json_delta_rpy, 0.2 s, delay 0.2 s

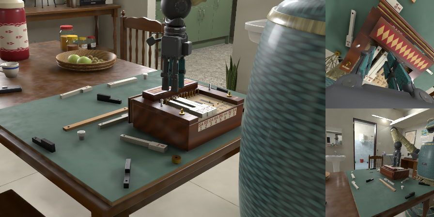R 558 -128 166, 0 -1 -100, 34 -94 1, 34. Base. Camera -169 682 508, 64 -68 -36, -72 -70 3

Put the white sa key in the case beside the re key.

{"arm": {"position": {"x": 32.7, "y": 19.1, "z": -0.2}, "rotation": {"roll": 0.2, "pitch": -0.1, "yaw": 17.2}}}
